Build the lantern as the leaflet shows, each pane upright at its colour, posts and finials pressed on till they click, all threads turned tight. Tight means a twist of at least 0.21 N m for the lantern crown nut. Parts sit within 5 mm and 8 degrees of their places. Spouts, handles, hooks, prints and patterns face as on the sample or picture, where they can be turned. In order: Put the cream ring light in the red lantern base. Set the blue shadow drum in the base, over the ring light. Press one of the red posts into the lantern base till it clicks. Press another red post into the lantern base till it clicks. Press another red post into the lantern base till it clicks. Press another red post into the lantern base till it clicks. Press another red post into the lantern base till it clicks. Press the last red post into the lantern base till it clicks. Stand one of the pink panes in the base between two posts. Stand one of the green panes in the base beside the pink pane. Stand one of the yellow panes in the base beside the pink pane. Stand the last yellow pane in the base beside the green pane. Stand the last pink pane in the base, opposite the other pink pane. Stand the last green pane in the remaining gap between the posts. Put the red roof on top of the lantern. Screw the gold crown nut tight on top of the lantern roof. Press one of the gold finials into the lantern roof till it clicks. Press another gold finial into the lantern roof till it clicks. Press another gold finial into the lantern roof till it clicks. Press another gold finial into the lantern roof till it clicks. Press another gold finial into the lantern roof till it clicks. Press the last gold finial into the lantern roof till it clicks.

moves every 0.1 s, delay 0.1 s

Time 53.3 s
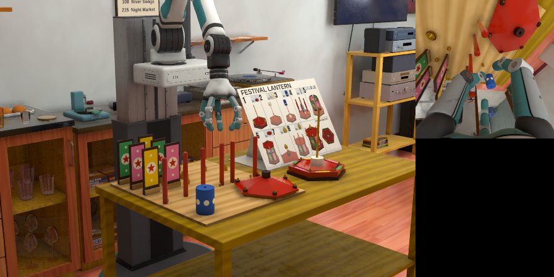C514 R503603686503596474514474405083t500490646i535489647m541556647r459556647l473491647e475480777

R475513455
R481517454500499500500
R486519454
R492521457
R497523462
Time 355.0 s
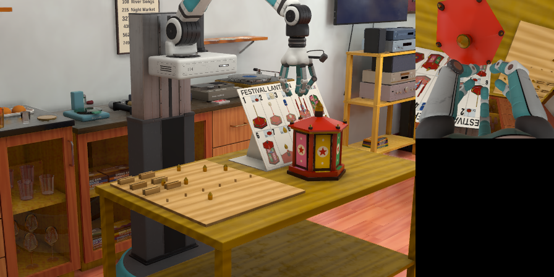C514 R567582737500600500400500492043t500471647i528491647m518524647r483523647l472491647e508470805

R460516501500482500500
R459519501500482500500
R459522501500481500500
R459525501500481500500
R458527501500481500500
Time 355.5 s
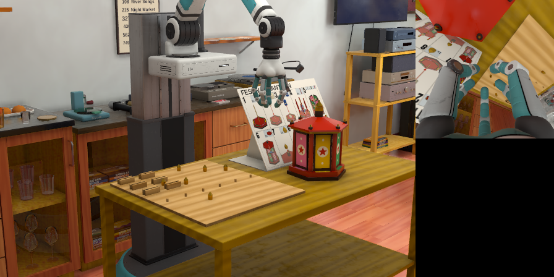C514 R545593737500600500409500458043t500471647i528491647m518524647r483523647l472491647e500467804

R457530501500481501500
R458534501500482501500
R460537501500483500500
R463539501500484500500
R467541501500487500500
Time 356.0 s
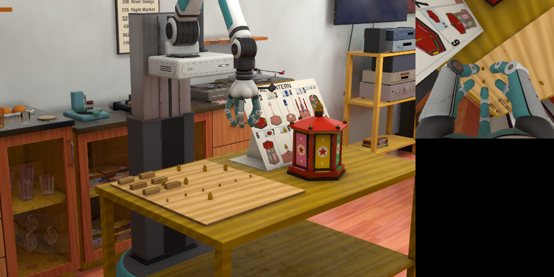C514 R523612738500600501429501429043t500471647i528491647m518524647r483523647l472491647e495472795

R473541501499492500500
R479540501499496500500
R487534501
R493527501
R497520501
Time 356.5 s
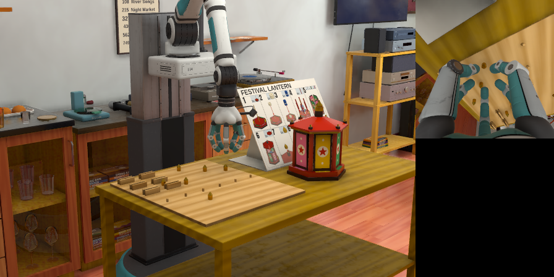C514 R512634738500600500437500422043t500471647i528491647m518524647r483523647l472491647e494483784

R499514501
R500508500
R500504500
hold
hold
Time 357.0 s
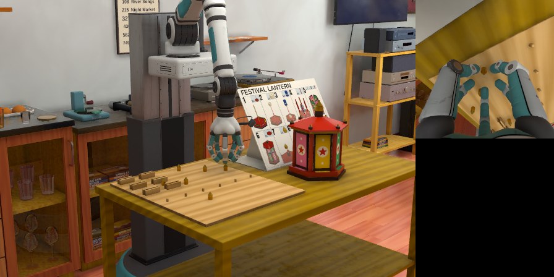C514 R511640738500600500437500422043t500471647i528491647m518524647r483523647l472491647e495487782

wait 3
R500500501
hold
R500499501
hold
hold
R499505501t500502500i498501500m499498500r502498500l502501500
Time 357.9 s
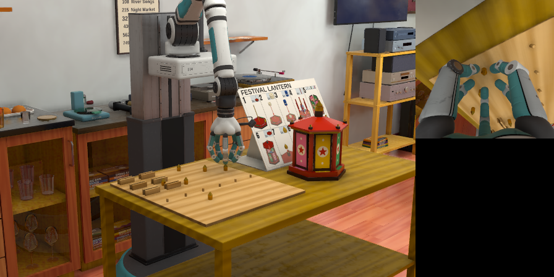C514 R512640738500600500437500422043t500471647i528491647m518524647r483523647l472491647e495487782

R499511501t500505500i495502500m497495500r503496500l505502500
R500513501i495502500r503496500l505502500
R500513501t500505500i495502500m496495500r504495500l505502500
R500510500t500505500i495502500m496495500r504495500l505502500
R499506500t500505500i495502500m496495500r504495500l505502500
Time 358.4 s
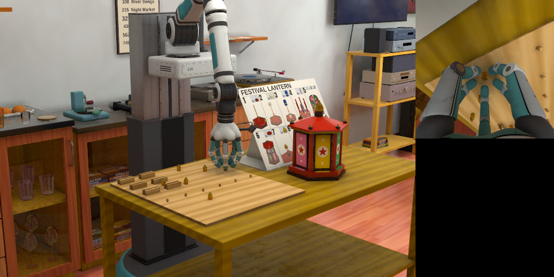C514 R512646738500600500437500422031t500476647i523493647m514519647r486519647l477493647e496492779

R499502501t500505500i494502500m496495500r504495500l506502500
R499500501t500505500i494502499m496495499r504495499l506502499
Rt500505500i494502499m496495499r504495499l506502499
Rt500505500i494502500m496495500r503495500l506502500
Rt500505500m497496500r503496500
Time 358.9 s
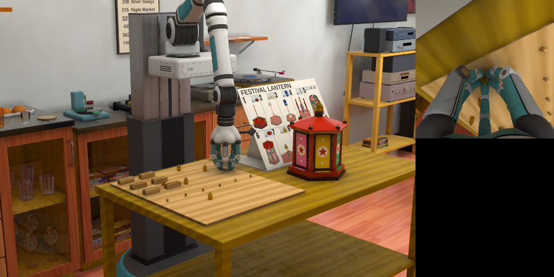C514 R512648738500600500437500422014t500484647i515495646m509512647r492512647l485495646e496492778

Rt500501500i495501500m497495500r500499500
Rt500507495i489503493m493491493r507490493l511503493
Rt500515490i479507485m487482485r513482485l521507485
Rt500518488i476508481m485479481r516479481l525508481
Ri477508483m486480482r515480482
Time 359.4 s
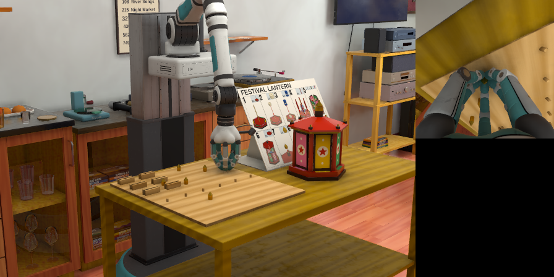C514 R512648738500600500437500422008t500487646i512496646m507509647r493509646l488496646e496492778

hold
R499497501r514480483l523508483
R499493501t500516490m486481483
R500489501
R501480500
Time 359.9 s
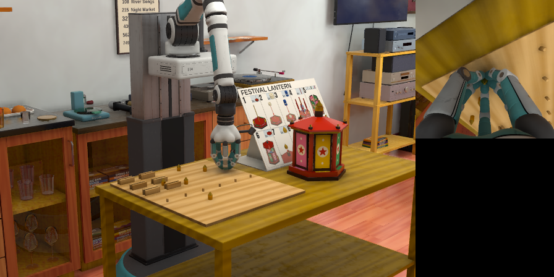C514 R511646738500600500437500422008t500487646i512496646m507509646r493509646l488496646e496490780

R502471500
R508461500500496500500
R514454501500491500500
R521452501500488500500t500517489i476507482m485480481r515479482l525508481
R526453501501485501500t500519488i474508480m484478479r516477480l527509479
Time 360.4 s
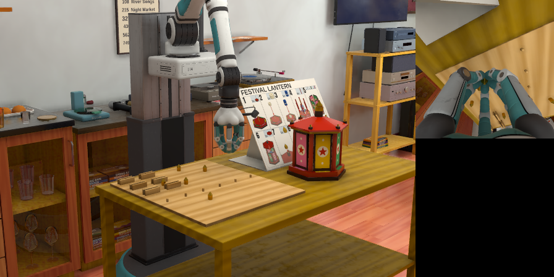C514 R516626738500600499445500417008t500487646i512496646m507509646r493509646l488496646e495476791

R531456500501482501500r516477479
R534459501500481500500
R537461501500481499500
R540464501501480500500
R542467500500479500500
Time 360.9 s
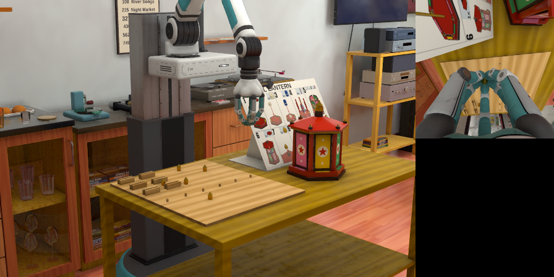C514 R535603738500600500476500403007t500487646i511496646m506509646r493509646l488496646e500468802

R543469499500479499500
R544471500500478500500
R546473501500477500500
R548476501500477499500
R548479500501477499500
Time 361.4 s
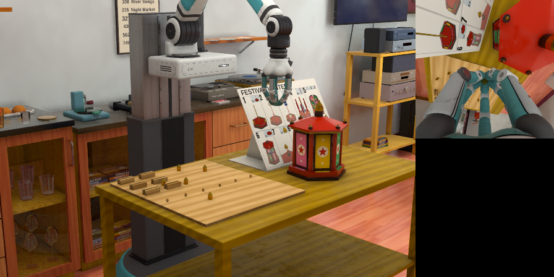C514 R561587738500600500519500402007t500487646i511496646m506509646r493509646l488496646e508470805

R549483500501477500500
R550486500500477500500
R551490500500477499500
R552495500500477499500
R551503501500477499500
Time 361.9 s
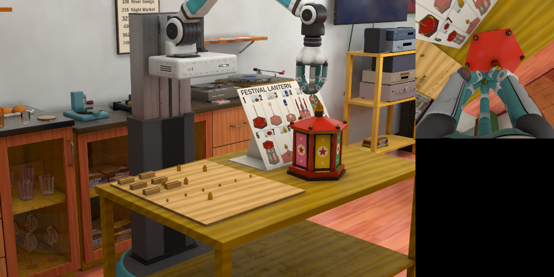C514 R590580738500600501560501420007t500487646i511496646m506509646r493509646l488496646e522483803

R549512501499479499500
R541522500499485499500
R530529500500492500500
R518528499500497499500
R509524499
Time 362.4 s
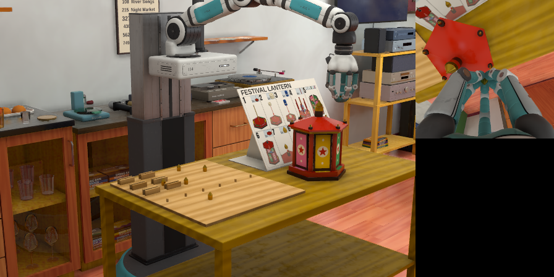C514 R613591739499600500580501440007t500487646i511496646m506509646r493509646l488496646e535505799

R502518500
R499514501
R499508500i474508479r516478480l528508478
R499505500
hold
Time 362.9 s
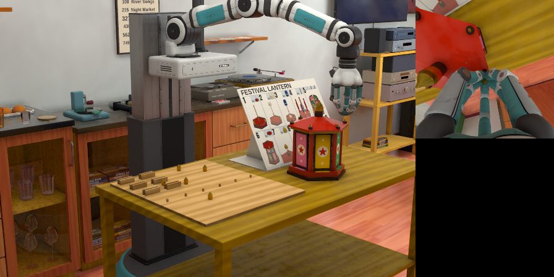C514 R615599738500600500580500440007t500487646i511496646m506509646r493509646l488496646e536509799

hold
hold
R498499500
hold
R497499499
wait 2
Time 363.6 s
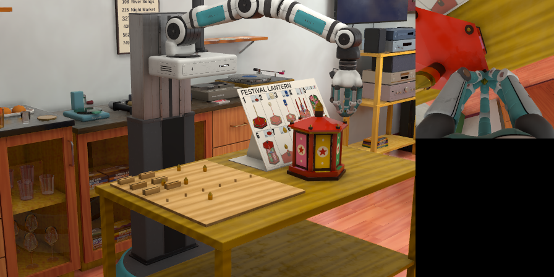C514 R614600738500600500580500440007t500487646i511496646m506509646r494509646l488496646e536509799

hold
R499502501
R499504501
R499505501
R498504500
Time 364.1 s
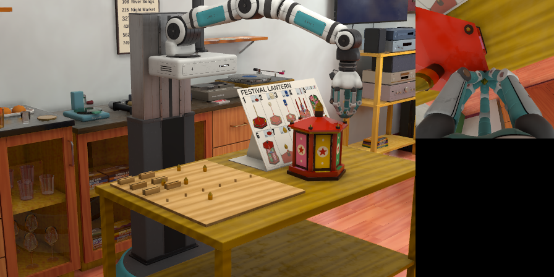C514 R615602738500600500580500440007t500487646i511496646m506509646r494509646l488496646e537510799

R498503500
R498502500
R498502501
R498503501
hold
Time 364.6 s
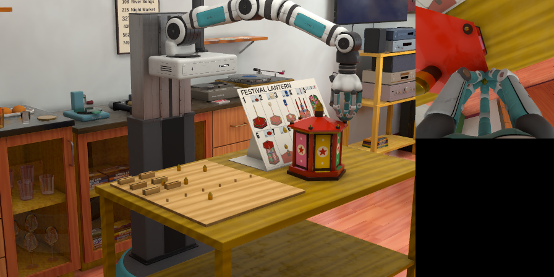C514 R614604738500600500580500440007t500487646i511496646m506509646r494509646l488496646e537511798

hold
R498506500
R498511500
R498515501
R498518501t500519487i474508480r516478479l526509479
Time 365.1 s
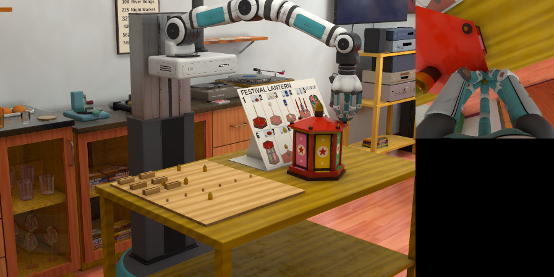C514 R615604738501600499580499440007t500487646i511496645m506509645r494509645l489496646e537512798

R498518501
R498516501
R498509501
R498502501
R498498501
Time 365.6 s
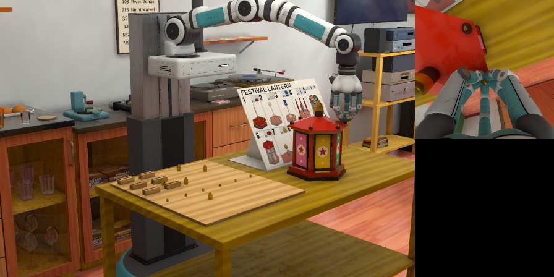C514 R615604738500600500580500440007t500487645i512497645m507509645r494509645l489496645e537513798

R498496501
R498496501500500500500
hold
R498496501
hold
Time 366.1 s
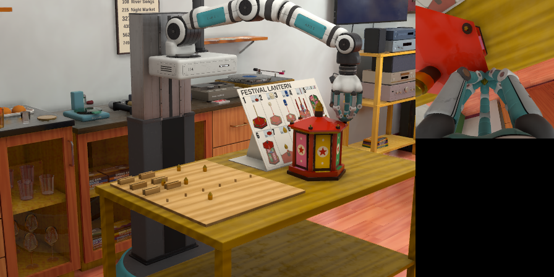C514 R615604738500600500580500440007t500487645i512497645m507509645r494509645l488496645e537512798

Rt500515491i479506486m487483486r513482486l521507486
R498498501t500505497i493502496m495494496r505494496l507502496
R498500501t500499500i500500499m500500499r500500499l500500499
Ri501500500m500500499r500500499l500500499
Rm500500499r500500499l500500499
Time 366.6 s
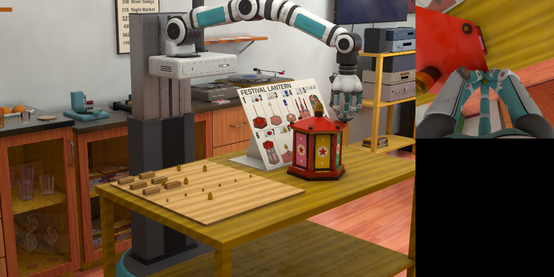C514 R614604738500600500580500440011t500485646i514496646m508511646r492511646l486496646e537512798

Rt500499500i500499500l500500499
R498498500t500498500i502499500m501501500r499501500l499499500
R498492500t500498500l499499500
R498483500l499499500
R496471501t500500499
R492463500500501500500t500499500i502499500m502502500r498502500l498500500
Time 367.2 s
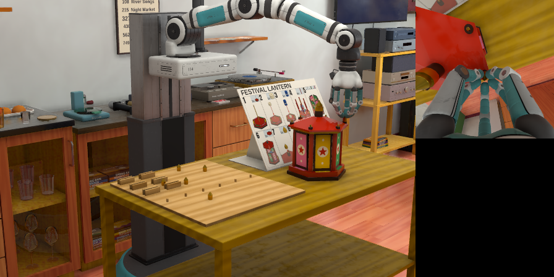C514 R614597738500600500580500440015t500483645i515495646m509512646r491512646l485495645e536508799

R481460499499505500500t500499501m502503501r498503501l498500501
R468464499499510500500t500498501m502503501
R457473498499514499500i501499501l498499501
R450485496499515499500r499501500
R447495494499515500500
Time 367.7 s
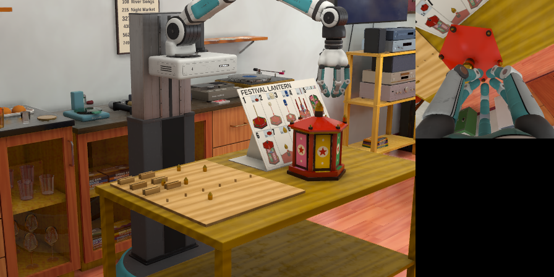C514 R596582737501600498567498426020t500482646i518494647m511515646r490515646l482494646e523485803

R447502493499515500500
R448507493499514500500
R448509493499514500500
R448512493499513500500
R448514493499513499500
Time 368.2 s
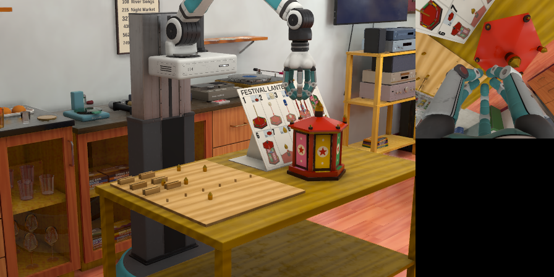C514 R568586733501600495544495410021t500481646i518494647m511515646r489515646l482494647e510473803

R449516493499513499500
R450517494499513499500
R451519495499512499500
R451520496499512500500
R451522497499512500500
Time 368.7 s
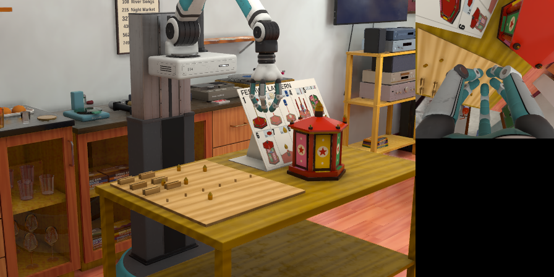C514 R541596729502600493521493403021t500481646i518494647m511515646r489515646l482494647e499469801

R453523498498512499500
R454525500498512499500
R455527502499512499500
R456529504499512499500
R457531505499512499500
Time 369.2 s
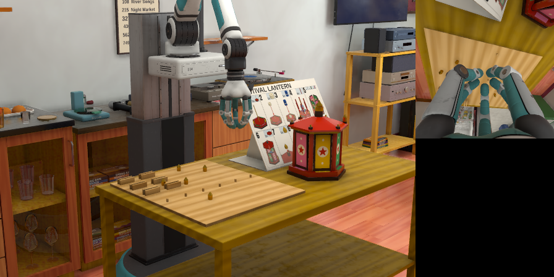C514 R516611729502600491498491400021t500481646i518494647m511515646r489515646l482494647e491470796

R459533508499511499500
R462534510499510499500
R468534511499507499500
R474532510499505500500
R481528508
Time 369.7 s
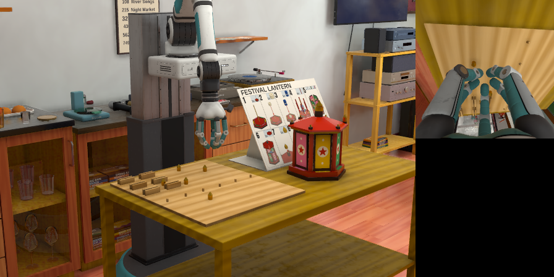C514 R497630734502599489481490402021t500481646i518494647m511515646r489515646l482494647e485477786

R488523506
R493517504
R496512503
R498508501
R499504501
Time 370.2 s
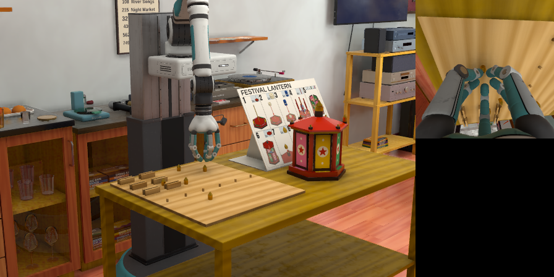C514 R493640736502599489481489402021t500481646i518494647m511515646r489515646l482494647e484483781

R500501501
hold
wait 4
R501499501
hold
hold
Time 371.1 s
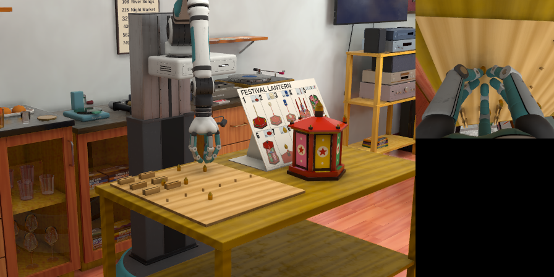C514 R493640736502599489481489402021t500481646i518494647m511515646r489515646l482494647e484483781

hold
R499504501
R499509501
R500513501
R500513500
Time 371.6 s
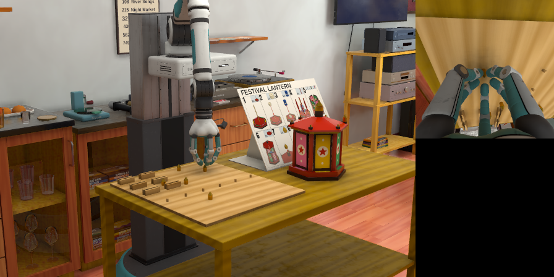C514 R493644736502599489481489402021t500481646i518494647m511515646r489515646l482494647e485486779

R499511501
R499507501
hold
R500500501
hold
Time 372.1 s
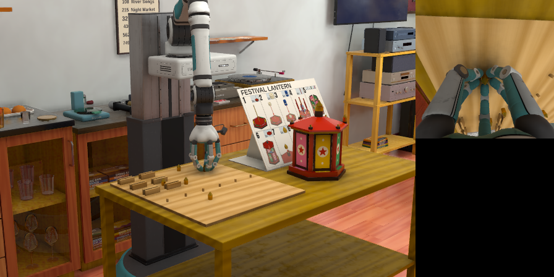C514 R493648736502599489481489402021t500481646i518494647m511515646r489515646l482494647e485489777

hold
Rt500501500i498501500m499499500r501499500l502501500
Rt500504500i495502500m497496500r503497500l505502500
Ri495502500
Rt500504501i494502500m497496500r503496500l505502500
Rt500504501i494502500m497496500r502496500l505502500
Rt500505500i499500499m500499499r503496500l501500499
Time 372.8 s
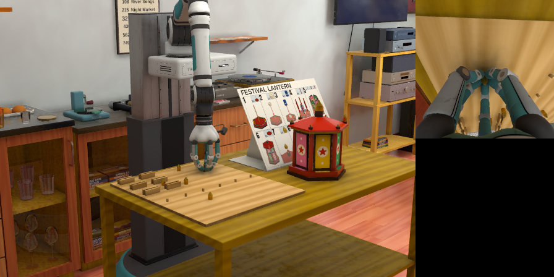C514 R493648736502599489481489402013t500486647i513496648m508511647r492512647l486496647e485489777

Rt500504497i492503495m496494496r504495496l508502496
Rt500511492i481506487m489485488r511485488l518506488
Rt500518487i472509479m483477480r516478480l527509480
Rt500520487i471509478m483476479r516477479l528509478
hold
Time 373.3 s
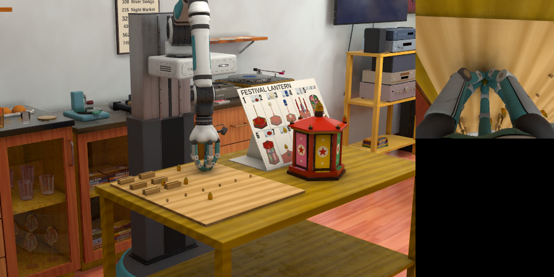C514 R493648736502599489481489402008t500488646i511497646m507510646r493510646l488496646e485489777

Rt500519487m484477480r516478480
hold
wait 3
R499497500
R499493500
R500488501
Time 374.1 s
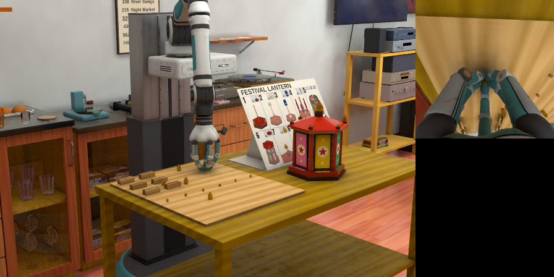C514 R493647736502599489481489402008t500488646i511497646m507509646r493510646l488496646e485488778

R501480501
R504470500500499500500
R510460499501495500500
R518454498501489500500
R527454496501485501500
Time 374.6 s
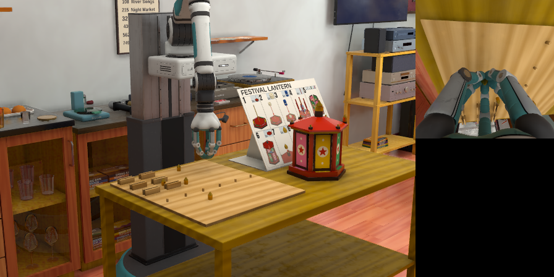C514 R497631735503599489487490401008t500488646i511497646m507509646r493510646l488496646e485476788

R534458495501482502500
R539463494501479501500
R543466493501478501500
R545470492501477501500
R547474493502477501500
